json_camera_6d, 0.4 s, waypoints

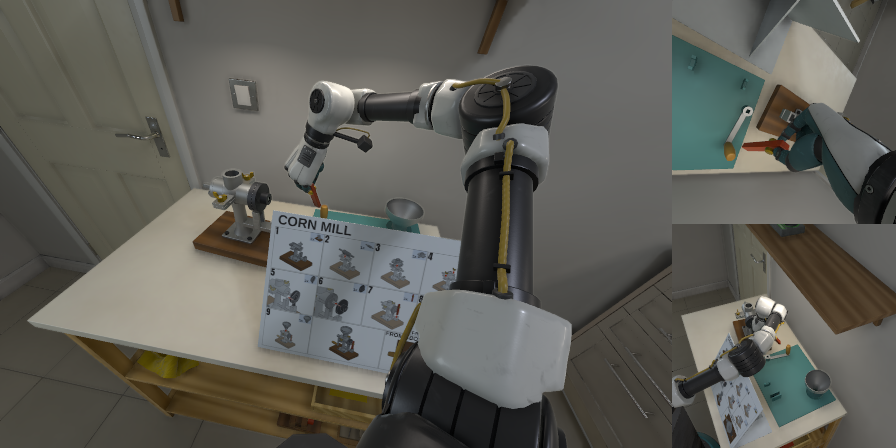R -70 -105 647, -8 23 97, -54 81 -23, 0, tips 16 35 124, 17 57 126, 7 45 63, -10 43 56, -22 42 51. Base. Head -52 34. Camera 549, 8 -78 -62
{"arm": {"position": [-0.070, -0.105, 0.647], "rotation": [0.836, 0.545, -0.062, -0.543, 0.807, -0.231], "gripper": 0.000, "thumb": [0.016, 0.035, 0.124], "index": [0.017, 0.057, 0.126], "middle": [0.007, 0.045, 0.063], "ring": [-0.010, 0.043, 0.056], "little": [-0.022, 0.042, 0.051]}, "base": [0.000, 0.000, 0.000], "head": [-0.901, 0.599]}

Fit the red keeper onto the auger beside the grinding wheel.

{"arm": {"position": [-0.094, -0.107, 0.628], "rotation": [0.532, 0.799, -0.280, -0.847, 0.505, -0.166], "gripper": 0.000, "thumb": [0.016, 0.052, 0.118], "index": [0.019, 0.040, 0.119], "middle": [0.007, 0.045, 0.063], "ring": [-0.010, 0.043, 0.056], "little": [-0.021, 0.042, 0.051]}, "base": [0.000, 0.000, 0.000], "head": [-0.900, 0.599]}
